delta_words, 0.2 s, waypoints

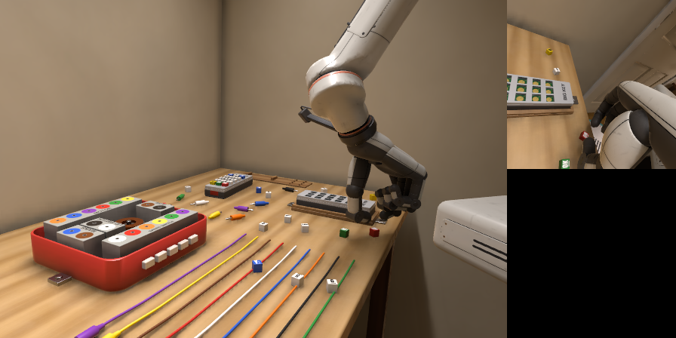R 247 252 695, 0 100 1, 92 0 38, 11, tips 24 44 155, 25 90 156, 9 62 105, -14 57 94, -30 55 84. Base. Camera 281, 1 21 98, 100 -3 0

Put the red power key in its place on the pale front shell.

R right 2 down 5 near 2 tipnear 1 cw 1 open 1t500500500i500500500m500500500r500500500l500500500 B500500500
